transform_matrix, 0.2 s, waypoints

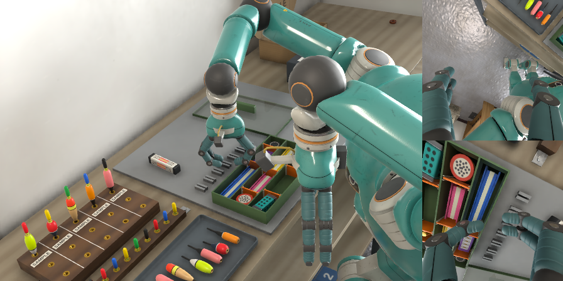R 443 -82 846, 0 1 -100, 100 -7 0, 28, tips 0 -22 129, 12 22 130, -12 22 130. L 267 337 1058, 0 0 -100, 0 -100 0, 126, tips 0 75 145, 12 -74 147, -12 -74 147. Base. Camera 312 943 1626, 13 -82 -56, -99 -10 -9
right matrix: 0.072 0.997 0.000 0.443 0.997 -0.072 0.007 -0.082 0.007 0.000 -1.000 0.846; gripper: 0.028; thumb: 0.000 -0.022 0.129; index: 0.012 0.022 0.130; middle: -0.012 0.022 0.130
left matrix: 1.000 0.000 0.000 0.267 0.000 -1.000 -0.001 0.337 0.000 0.001 -1.000 1.058; gripper: 0.126; thumb: 0.000 0.075 0.145; index: 0.012 -0.074 0.147; middle: -0.012 -0.074 0.147
base: 0.000 0.000 0.000

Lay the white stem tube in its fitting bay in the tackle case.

right matrix: -0.231 0.973 0.009 0.493 0.973 0.231 0.001 -0.100 -0.001 0.009 -1.000 0.845; gripper: 0.026; thumb: 0.000 -0.021 0.128; index: 0.012 0.019 0.129; middle: -0.012 0.019 0.129
